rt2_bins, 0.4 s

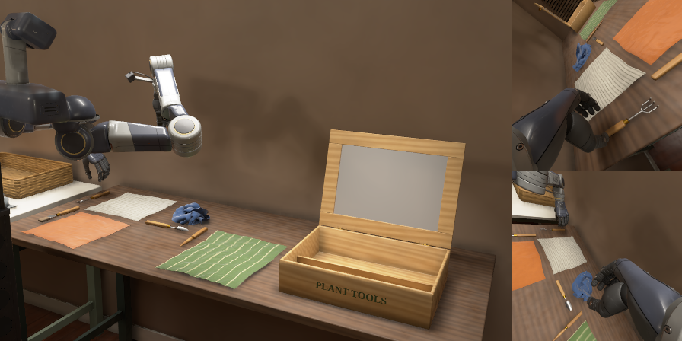R 463 -120 1222, -1 0 -100, 71 71 0, 21, tips 15 29 124, 21 65 125, 4 65 125, -13 65 121, -27 67 109. L 552 421 915, 14 3 -99, -18 98 0, 46, tips 15 -16 124, 21 -78 125, 4 -78 125, -12 -79 122, -27 -80 109. Base. Camera -727 -1512 1538, 75 61 -25, 63 -77 2

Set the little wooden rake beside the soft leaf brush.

0 128 128 128 128 128 128 200 128 128 128 128 128 128 128 128 128 128 128 128 128 128 128 129 127 108 128 128 128 159 128 124 128 128 132 128 128 132 128 128 133 128 128 133 128 128 128 128
